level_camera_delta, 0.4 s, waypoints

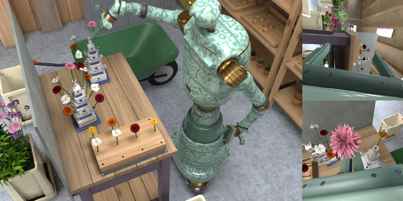R -348 1062 1443, -73 66 -19, -23 2 97, 5. L 349 1547 1049, -84 -17 -52, 9 -98 18, 110. Base. Camera 2330, -2 75 66, 100 3 0

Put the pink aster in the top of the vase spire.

R463477566501509502501 L500500500 B500500500
